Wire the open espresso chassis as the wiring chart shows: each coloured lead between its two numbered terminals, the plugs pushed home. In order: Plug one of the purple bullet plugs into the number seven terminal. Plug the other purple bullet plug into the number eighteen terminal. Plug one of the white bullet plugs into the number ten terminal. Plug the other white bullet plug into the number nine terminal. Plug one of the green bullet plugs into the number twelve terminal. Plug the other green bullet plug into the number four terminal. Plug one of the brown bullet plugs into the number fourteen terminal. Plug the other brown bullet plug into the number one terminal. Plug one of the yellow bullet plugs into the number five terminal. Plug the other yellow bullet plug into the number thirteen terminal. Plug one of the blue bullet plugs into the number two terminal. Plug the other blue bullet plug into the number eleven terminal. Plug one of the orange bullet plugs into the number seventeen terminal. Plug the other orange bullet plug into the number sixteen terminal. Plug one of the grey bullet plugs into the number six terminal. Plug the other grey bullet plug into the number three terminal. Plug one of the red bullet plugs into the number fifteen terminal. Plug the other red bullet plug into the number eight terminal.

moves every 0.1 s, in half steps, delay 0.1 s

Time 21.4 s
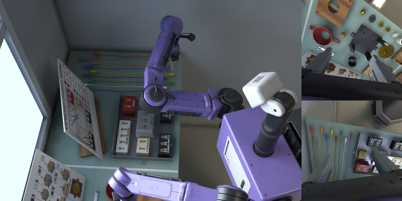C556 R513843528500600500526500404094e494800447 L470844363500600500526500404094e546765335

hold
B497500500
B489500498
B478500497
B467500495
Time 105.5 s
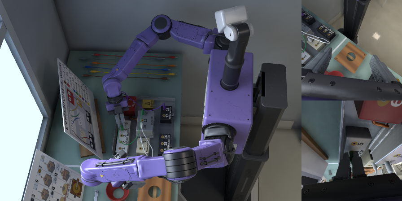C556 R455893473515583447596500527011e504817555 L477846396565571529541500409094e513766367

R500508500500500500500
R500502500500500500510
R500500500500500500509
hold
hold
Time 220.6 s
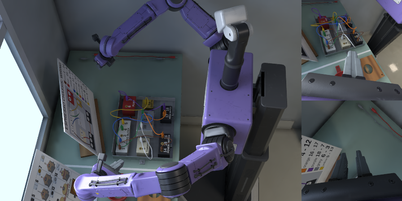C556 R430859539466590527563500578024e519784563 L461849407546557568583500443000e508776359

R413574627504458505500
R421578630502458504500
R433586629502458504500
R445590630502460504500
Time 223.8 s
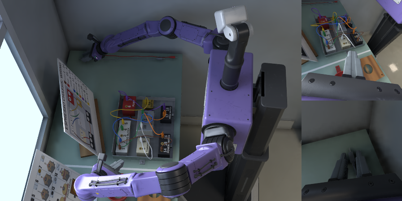C556 R398904589422562512516500599018e514831568 L461849407546557568582500443000e508776359

hold
hold
hold
R500490497
R502478494499500494500
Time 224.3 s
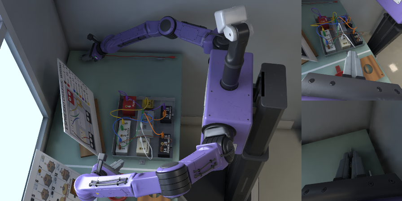C556 R398904589422562512516500599010e514831568 L461849407546557568582500443000e508776359

R508452481497500483500
R521430466495500469500e516434526
R539408442492500455500
R555398422490498444500
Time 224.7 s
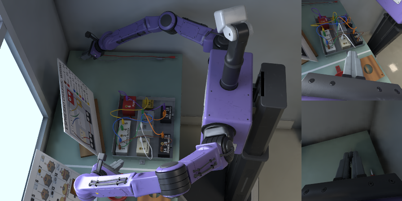C556 R400897586428569512516500599010e514825570 L461849407546557568582500443000e508776359

R566392402489498436500
R575394394490496431500
R581398386489494429500
R586404382489494429500
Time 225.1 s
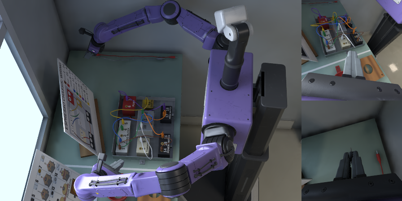C556 R408884574449586508516500599010e516811572 L461849407546557568582500443000e508776359

R588410376490494427500
R590414372490494427500
R592420366490494427500e458470424
R594428363490494427500
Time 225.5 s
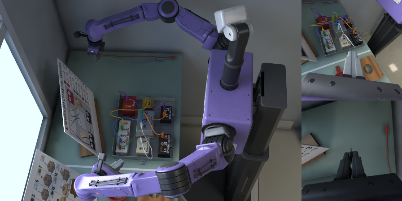C556 R423868553488599501513500599009e512801565 L461849407546557568582500443000e508776359

R598440361491494425500
R599452359491494425500
R599468357493492427500
R599486357493494429500
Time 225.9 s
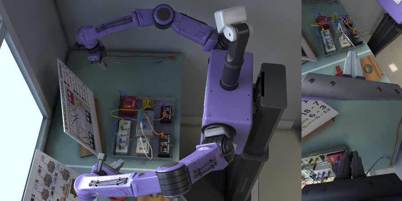C556 R436860535522598497511500599009e506798552 L461849407546557568582500443000e508776359

R595514361493494437500
R589542370495496445500
R577578390495498462500
R564604413
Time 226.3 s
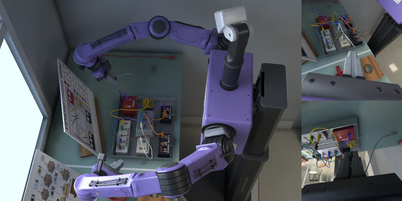C556 R452861511556583496508500600009e501801539 L461849407546557568582500443000e508776359

R543614442
R526608467500500497500
R512586484
R505562493
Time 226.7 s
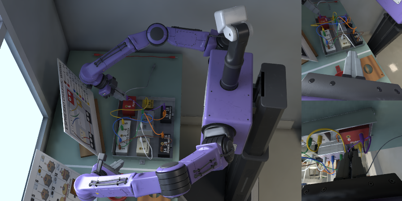C556 R459878502562579495508500600009e499809536 L461849407546557568582500443000e508776359

R500536497
hold
R500506500
hold
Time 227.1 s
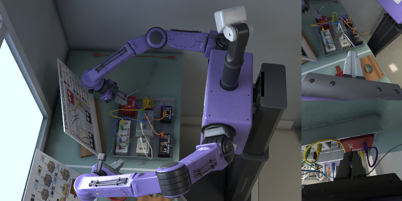C556 R459884502561579495508500600009e498813535 L461849407546557568582500443000e508776359

hold
hold
hold
hold
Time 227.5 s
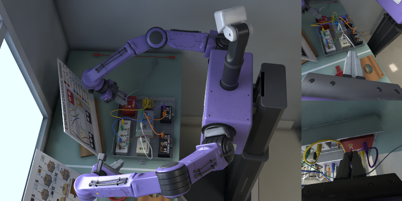C556 R459884502561579495508500600009e498813535 L461849407546557568582500443000e508776359

hold
hold
hold
hold
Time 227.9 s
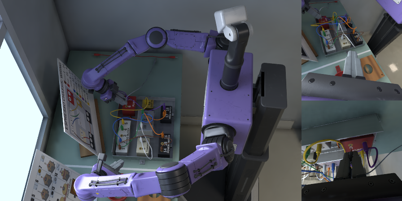C556 R459884502561579495508500600009e498813535 L461849407546557568582500443000e508776359

hold
hold
hold
hold
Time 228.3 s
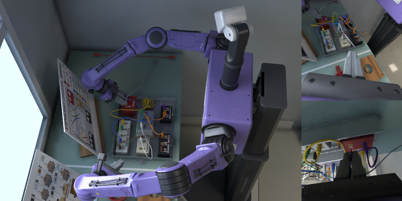C556 R459884502561579495508500600009e498813535 L461849407546557568582500443000e508776359

hold
hold
hold
hold
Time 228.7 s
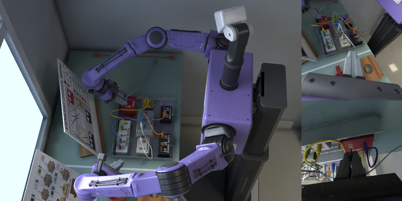C556 R459884502561579495508500600009e498813535 L461849407546557568582500443000e508776359

hold
hold
hold
hold
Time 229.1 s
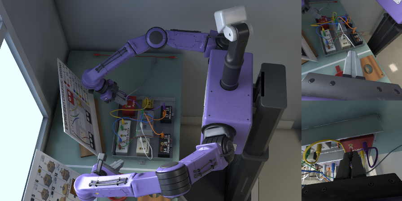C556 R459884502561579495508500600009e498813535 L461849407546557568582500443000e508776359

hold
hold
hold
hold
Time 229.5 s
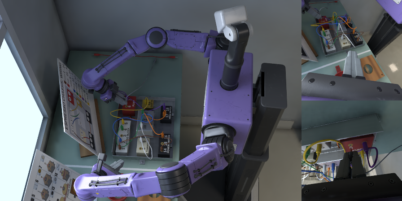C556 R459884502561579495508500600009e498813535 L461849407546557568582500443000e508776359

hold
hold
hold
hold
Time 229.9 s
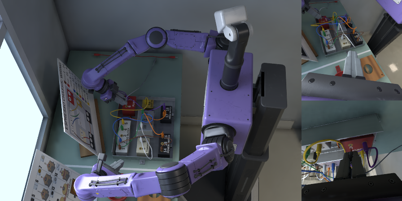C556 R459884502561579495508500600009e498813535 L461849407546557568582500443000e508776359

hold
hold
hold
hold
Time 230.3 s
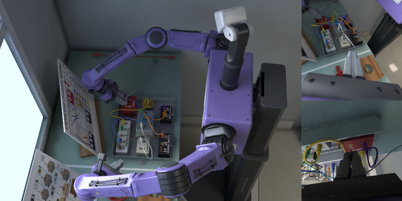C556 R459884502561579495508500600009e498813535 L461849407546557568582500443000e508776359

hold
hold
hold
hold
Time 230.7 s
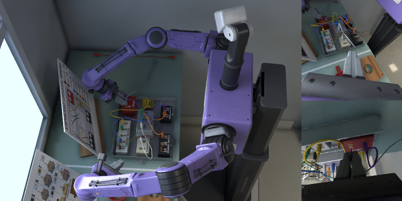C556 R459884502561579495508500600009e498813535 L461849407546557568582500443000e508776359

R500506500499500494500
R501510498498500489500
R501518498
R501520498
hold
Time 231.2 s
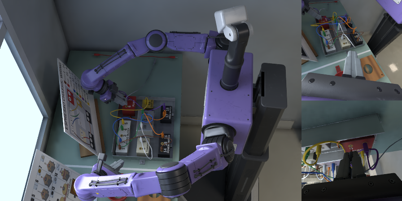C556 R459885502564576495508500600009e498816533 L461849407546557568582500443000e508776359

hold
R503510500
hold
hold
